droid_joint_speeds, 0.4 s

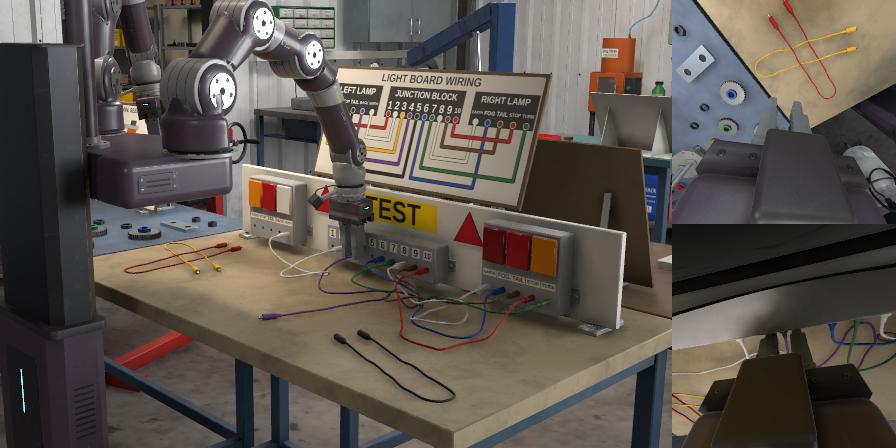R joints -10 45 53 49 -1 28 13, 513 -107 58, 8 0 -100, -2 -100 -1, 21. L joints 40 12 24 114 16 31 -99, 329 374 260, 9 -11 -99, -71 -71 1, 21. Torso joints 872. Base. Camera -802 -1442 530, 67 71 -21, 73 -69 0

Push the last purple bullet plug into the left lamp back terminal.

[-0.01, -0.65, 0.32, 0.51, -0.05, -0.19, 0.04, 0.78, 0.00, -0.01, 0.00, 0.01, 0.00, 0.00, -0.01, 0.77, 0.000, -0.001, 0.000, 0.000]
